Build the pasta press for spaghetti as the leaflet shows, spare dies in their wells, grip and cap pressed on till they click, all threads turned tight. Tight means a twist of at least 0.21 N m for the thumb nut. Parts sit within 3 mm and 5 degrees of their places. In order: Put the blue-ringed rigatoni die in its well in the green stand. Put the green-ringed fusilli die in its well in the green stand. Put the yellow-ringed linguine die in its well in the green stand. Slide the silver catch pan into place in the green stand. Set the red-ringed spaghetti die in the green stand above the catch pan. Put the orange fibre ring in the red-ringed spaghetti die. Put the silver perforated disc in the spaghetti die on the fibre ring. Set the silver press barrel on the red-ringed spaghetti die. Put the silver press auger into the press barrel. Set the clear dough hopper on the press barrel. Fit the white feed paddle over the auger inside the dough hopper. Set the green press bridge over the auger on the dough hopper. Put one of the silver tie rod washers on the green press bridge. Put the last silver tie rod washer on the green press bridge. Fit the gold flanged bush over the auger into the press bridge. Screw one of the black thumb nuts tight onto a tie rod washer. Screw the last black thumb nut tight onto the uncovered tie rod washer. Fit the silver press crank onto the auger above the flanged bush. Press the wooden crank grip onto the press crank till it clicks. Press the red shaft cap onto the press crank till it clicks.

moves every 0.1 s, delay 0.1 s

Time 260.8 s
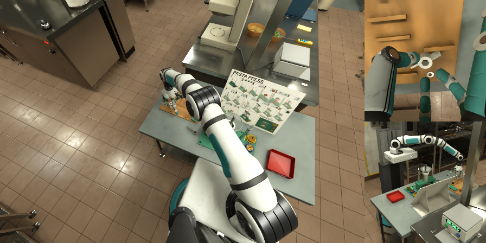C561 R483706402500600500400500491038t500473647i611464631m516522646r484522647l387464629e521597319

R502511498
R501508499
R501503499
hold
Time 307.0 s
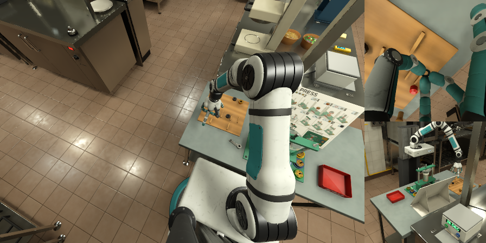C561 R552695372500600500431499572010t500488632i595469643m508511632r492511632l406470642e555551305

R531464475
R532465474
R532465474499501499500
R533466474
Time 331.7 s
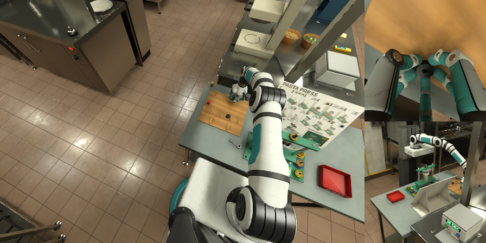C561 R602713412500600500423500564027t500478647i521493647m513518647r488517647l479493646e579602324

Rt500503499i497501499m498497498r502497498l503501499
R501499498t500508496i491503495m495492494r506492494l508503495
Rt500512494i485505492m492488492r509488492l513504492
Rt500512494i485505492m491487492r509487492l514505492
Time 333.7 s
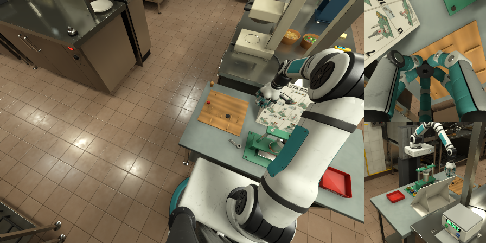C561 R623669368500600500404500530023t500480646i519494646m512516646r489516646l481494646e585547293

R521473459499489500500
R521473459500489500500m491489492l513503493
R520474458500490500500
R521475458499490500500
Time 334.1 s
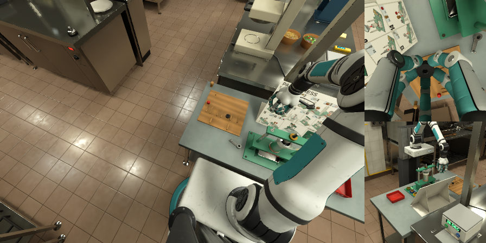C561 R631659353500600501401500516023t500480646i519494646m511516646r489516646l481494646e584540283

R521476458499489500500
R521477458499489500500
R521477457499489500500
R522478457499489500500
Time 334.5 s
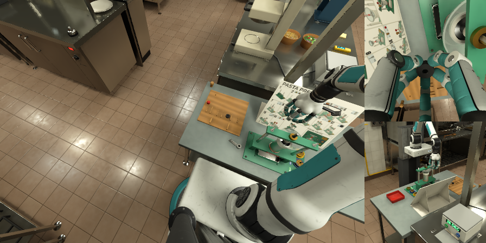C561 R641648332500600500400500498023t500480646i519494646m511516646r489515646l481494646e582532268

R522479456500489500500
R522481456500489500500
R522483456499489500500
R520488459499490500500
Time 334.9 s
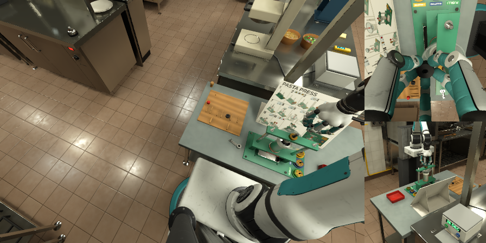C561 R650640314500600500402500481023t500480646i519494646m511516646r489515646l481494646e580528259

R518493463499491500500
R512501474499494500500
R507506486500496500500
R503506494
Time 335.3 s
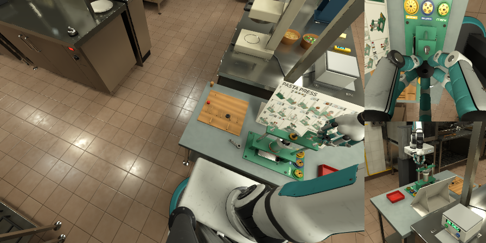C561 R655639303499600500404499471023t500480646i519494646m511516646r489515646l481494646e580527255

R501503497
R500501498499500499500
hold
hold
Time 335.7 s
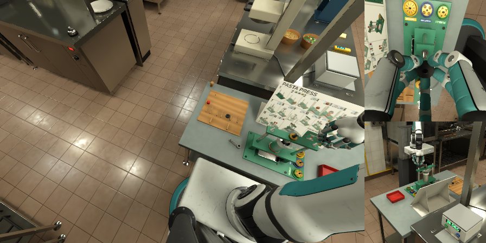C561 R656640302500600499404500471023t500480646i519494646m511516646r489515646l481494646e581528255

hold
hold
R499499499
R498499499
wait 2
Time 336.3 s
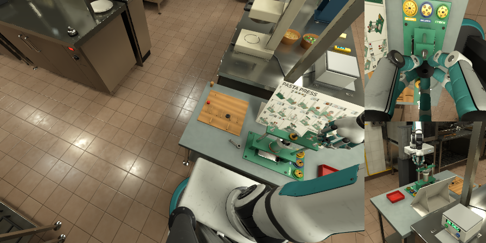C561 R655640302500600499404500471023t500480646i519494646m511516646r489515646l481494646e580527255

hold
R500508500501500499500
R500517500
R500518499i486504492m492489493r508488493
R500514499
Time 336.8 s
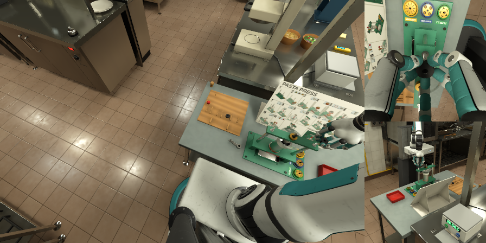C561 R656644302501600500404501471023t500480646i519494646m511516646r489515646l481494646e582528256

R500511499
R500510499
R499510499
R499510499500500499500
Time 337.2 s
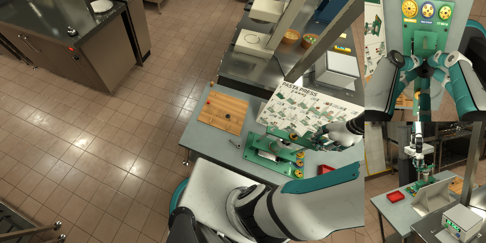C561 R656650302501600500404501471023t500480646i519494646m511516646r489516646l481494646e585529258

R500506499
hold
hold
R500500499501522500500
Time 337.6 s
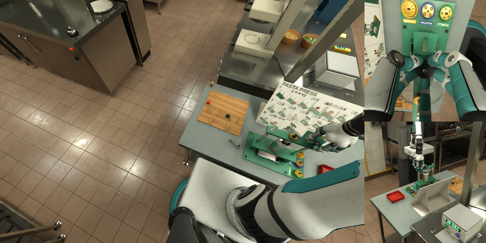C561 R656652302501600500404501471023t500480646i519494646m511516646r489515646l481493646e585530258

R499500499501544500500
R499500499501553500500
R500501499501553500500
R500500499501553500500
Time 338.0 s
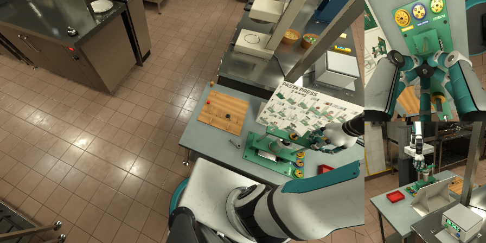C561 R656653302502600500405501531023t500480646i519493646m511516646r489516646l481494646e585530258

R499500499501553501500
R499500499501553501500
R499500499500553500500
R499500499500553500500
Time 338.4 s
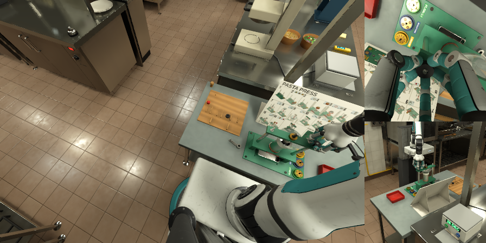C561 R656653302501600501446500584023t500480646i519493646m511516646r489516646l481494646e585530258

R499500499501553500500
R499500499501553500500
R499500499501554500500
R499500499501554500500i487504494m492489494l514503493
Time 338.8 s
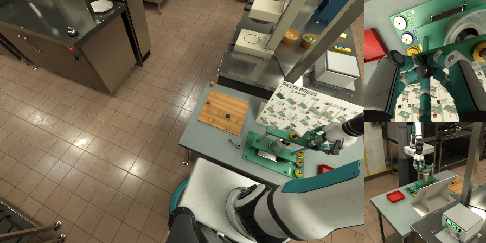C561 R656653302502600500531500595023t500480646i519494645m511516646r489516646l481494646e585530258

R499500499501553500500
R499501499501553500500
R499501499501553500500
R499501499501553500500
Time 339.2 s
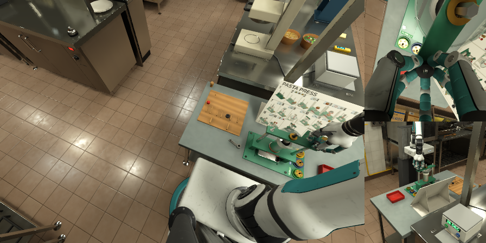C561 R656653302502600500590499544023t500480646i519494646m511516646r489516646l481494646e585530258

R499501499501553500500
R499500499501553500500
R499501500501553500500
R499501500501553500500
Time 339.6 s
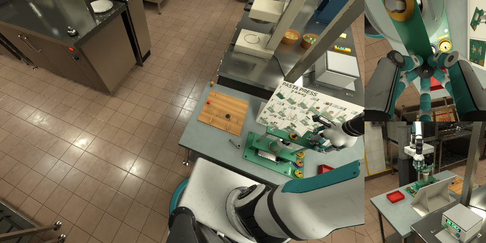C561 R656653302501600500597499477023t500480646i519494646m512516647r489516646l482494646e585530258

R499500500501553500500
R499501500501553500500
R499501500501553500500
R499501499501553500500
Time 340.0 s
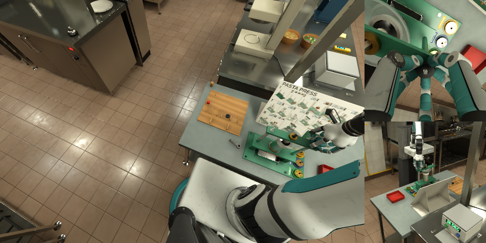C561 R656653302501600500544499410023t500480646i519494646m512516647r489516646l482494646e585530258

R499501499501554500500
R499501500501554500500
R500501500501553500500t500511494i486505492m490489492r507487492l513501493
R500501499501553500500
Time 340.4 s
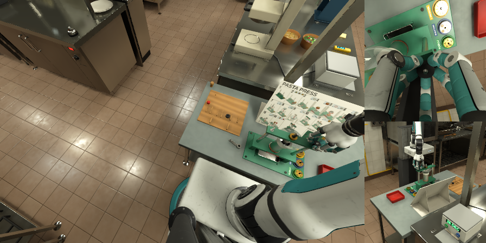C561 R656653302501600500476500403023t500480646i519493646m512516647r489516646l482494646e585530258

R499501499501539500500
R499500500500518500500
hold
hold
